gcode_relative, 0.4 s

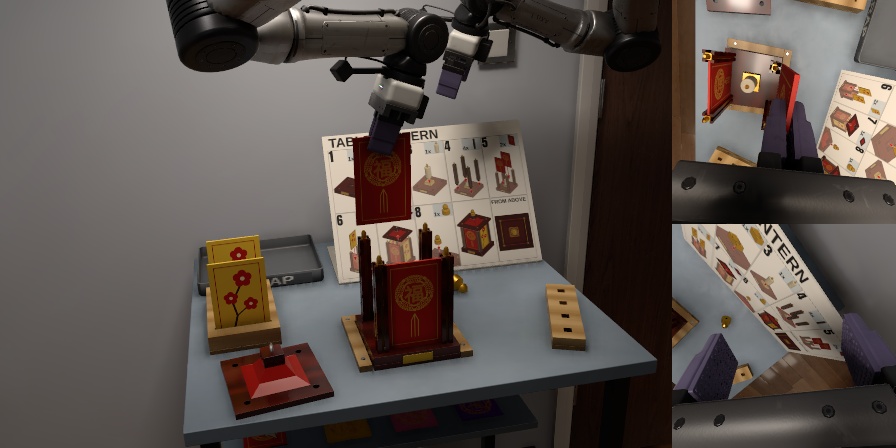R 364 -240 368, 34 -3 -94, 32 -94 14, 94. L 309 75 324, 23 27 -93, 77 -64 0, 3. Base. Camera -301 895 593, 61 -70 -36, -77 -64 -6

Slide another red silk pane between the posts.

T2 G91 G1 X-12.5 Y-4.1 Z-0.8 A0.0 B0.0 C0.0 S0.1
